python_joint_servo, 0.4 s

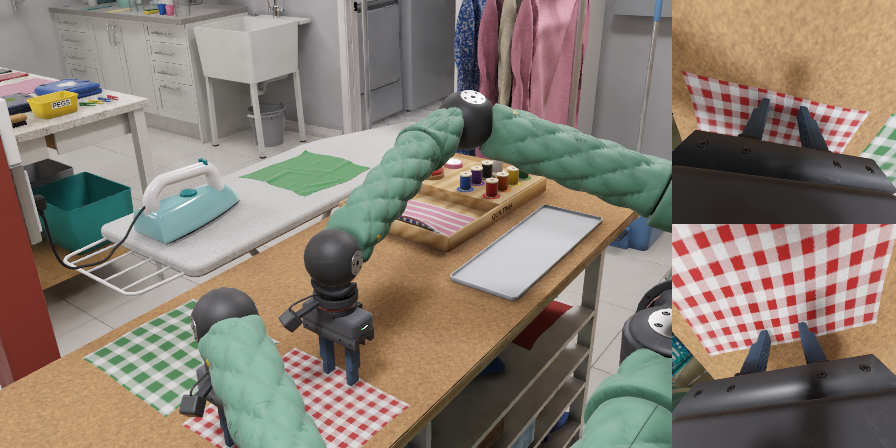R joints 108 -8 -96 93 -73 80 13, 538 372 18, 0 0 -100, 100 -7 0, 40. L joints 88 91 -77 120 95 -99 -65, 550 583 18, 0 0 -100, 100 -6 0, 40. Torso joints 444. Base. Camera -45 1071 706, 58 -70 -42, -79 -61 -5
right.servo_j([1.891, -0.145, -1.683, 1.631, -1.266, 1.397, 0.229])
right.gripper.move(0.040)
left.servo_j([1.537, 1.594, -1.351, 2.094, 1.657, -1.725, -1.129])
left.gripper.move(0.040)
torso.move(0.444)
base.move(0.000, 0.000, 0.000)

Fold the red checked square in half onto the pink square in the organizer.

right.servo_j([1.884, -0.147, -1.690, 1.631, -1.273, 1.391, 0.230])
left.servo_j([1.527, 1.595, -1.357, 2.094, 1.650, -1.712, -1.131])
